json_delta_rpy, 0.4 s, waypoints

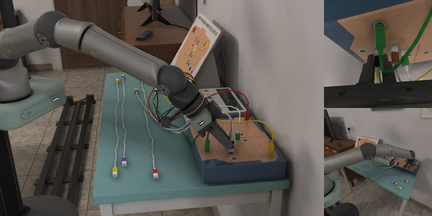R 867 -46 81, 60 24 -76, -37 93 0, 11. Base. Camera 1130 -918 567, -42 82 -39, 89 45 -3

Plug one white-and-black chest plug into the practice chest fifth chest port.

{"arm": {"position": {"x": 0.1, "y": -0.1, "z": -18.2}, "rotation": {"roll": -0.3, "pitch": 0.6, "yaw": 0.0}, "grip": 0.00}, "base": {"forward": 0.1, "left": -0.1, "turn_left": 0.0}}
